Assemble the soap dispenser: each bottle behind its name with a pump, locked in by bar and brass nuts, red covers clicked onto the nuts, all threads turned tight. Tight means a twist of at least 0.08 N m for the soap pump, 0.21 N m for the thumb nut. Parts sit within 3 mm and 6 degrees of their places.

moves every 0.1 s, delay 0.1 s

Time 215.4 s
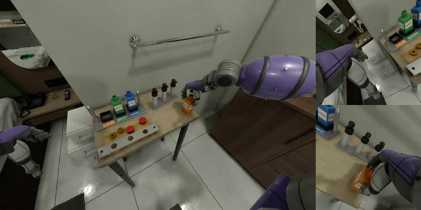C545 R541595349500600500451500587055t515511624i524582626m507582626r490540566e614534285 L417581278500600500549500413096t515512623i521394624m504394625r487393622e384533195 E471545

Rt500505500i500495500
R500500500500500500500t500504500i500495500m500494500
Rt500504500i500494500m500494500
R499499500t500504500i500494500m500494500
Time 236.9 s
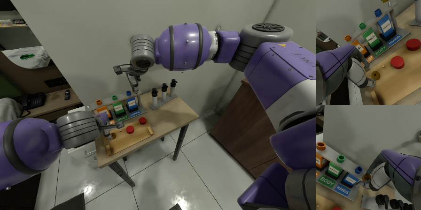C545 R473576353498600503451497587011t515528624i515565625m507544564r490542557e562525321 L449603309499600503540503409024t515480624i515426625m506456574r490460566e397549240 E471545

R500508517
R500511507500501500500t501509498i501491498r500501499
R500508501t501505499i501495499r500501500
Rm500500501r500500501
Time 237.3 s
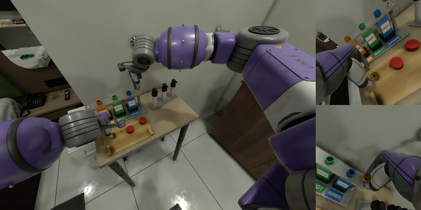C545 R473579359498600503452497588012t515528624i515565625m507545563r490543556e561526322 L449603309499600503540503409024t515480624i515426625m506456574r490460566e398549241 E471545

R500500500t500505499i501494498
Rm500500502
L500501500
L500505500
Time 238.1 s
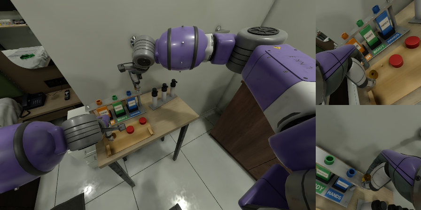C545 R473580359498600503452496588013t515527624i516565625m507545565r490543557e561527322 L449606309499600503540503409024t515480624i515426625m506456574r490460566e398551240 E471545

L500510500
L501505500
R500500500
L500500500
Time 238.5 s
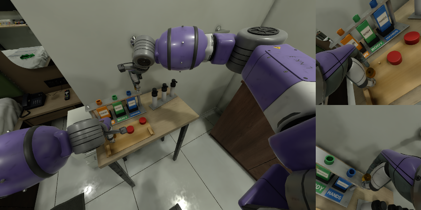C545 R473580359498600503452496588013t515527624i516565625m507545565r490543557e561527322 L449611309499600503540503409024t515480624i515426625m506456574r490460566e399554240 E471545

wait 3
Lt500495500i500505500
hold
Li500505500
Lt500496500i500505500
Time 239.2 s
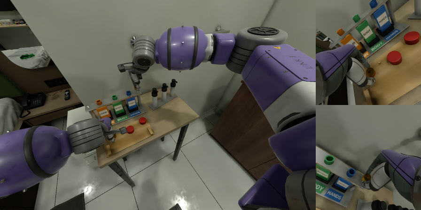C545 R473580359498600503452496588013t515527624i516565625m507545565r490543557e561527322 L449611309499600503540503409018t515476624i515430626m506456574r490460566e398554240 E471545

Li500505500
Lt500497500i500505500
Lt500499500i500501500
L500499500t500495499i500505498m500500499
Rt501507499r500500501 L500494500t500490498i501510497m500500497r500500497
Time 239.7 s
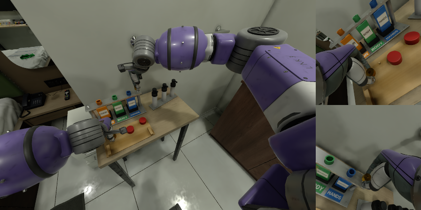C545 R473580359498600503452496588013t515527624i516565625m507545565r490543557e561527322 L449611309499600503540503409014t515474624i515433626m506456574r490460566e398554240 E471545

L499486501t501486496i502515495
L496473504500499500500i502513496m500500497r500500497e497483503
L492462507500498500500t501486496i502513496m500500497r500500497e496476503
L485457513500498500500m500500497r500500497e495474501
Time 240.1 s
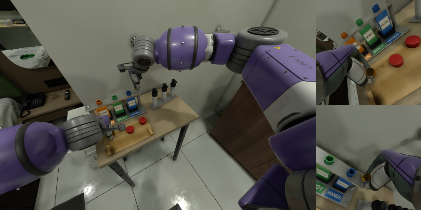C545 R473580359498600503452496588012t515527625i516565625m507545565r490543558e561527322 L448605309499600503541503409012t515473624i516435625m506456572r490460563e398551240 E471545

L477458518500498500500m500500497e495476499
L471463523500497500500m500500497r500499497e496478499
L468465526500497500500
L468469527500497500500m500500497r500499497
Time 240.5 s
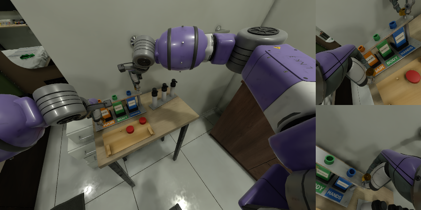C545 R473580359498600503452497588012t515527625i516565625m507545565r490543558e561527322 L440588316499600503544503410012t515473624i516435625m506456568r490460560e396540240 E471545

L467472528500497501500
L471482525m500500497r500499498
L476492520501499500500
L484502512501499500500
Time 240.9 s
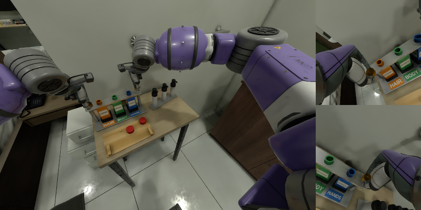C545 R473579359498600503452496588012t515527625i516565625m507545565r490543558e561527322 L427577327498600502547503412012t515473624i516435625m506456565r490458557e396535242 E471545

L492508506m500499499r500499499e500500500
L498508502
hold
hold
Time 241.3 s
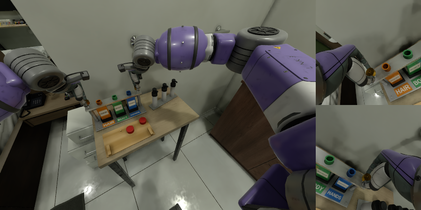C545 R473579359498600503452496588012t515527625i516565625m507545565r490543558e561527322 L423579331498600503548504412012t515473624i516435625m506455563r490457556e397535242 E471545

hold
hold
R500501499500500499500 L500501499
R500503499501500498500 L499503499
R499504499 L499504499
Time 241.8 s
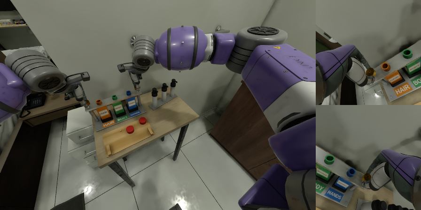C545 R473580359499600503452497588012t515527625i516565625m507545565r490543558e561527322 L423580330498600503548504412013t515473624i516435625m506455563r490457555e396536242 E471545

R500504499 L499503500
R500504500 L500503500
R500503500 L500503500
R500503500 L500503500
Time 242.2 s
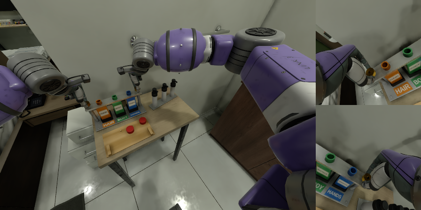C545 R473581359500600504452497588012t515527625i516565625m507545565r490543558e560527322 L422581330498600503548504412013t515473624i516435625m506455563r490457555e396536242 E471545

R500503500 L500503500
R500504500 L500503500
R500503500 L500503500
hold
